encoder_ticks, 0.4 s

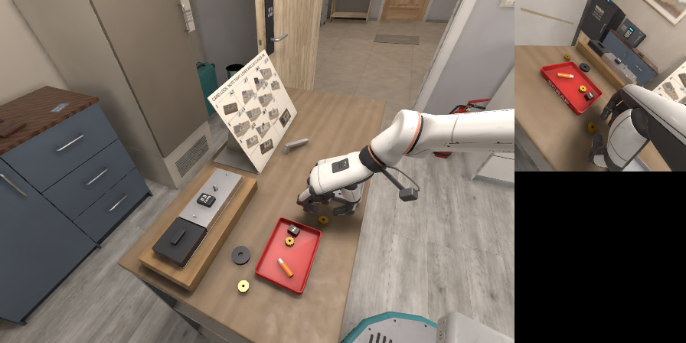R joints 34 2 122 33 51 -101, 516 -163 29, 0 0 -100, 93 38 0, 19, tips 24 38 155, 24 95 157, 9 62 105, -14 57 94, -31 56 85. Torso joints 385. Base. Camera 444 241 581, 41 -58 -70, -85 -53 -7
2439,2069,3436,2419,2632,901,19,24,38,155,24,95,157,9,62,105,-14,57,94,-31,56,85,385,0,0,2048

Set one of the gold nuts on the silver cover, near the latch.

2428,2083,3467,2469,2590,866,19,24,38,155,24,95,156,9,62,105,-14,57,94,-30,56,85,385,0,0,2048
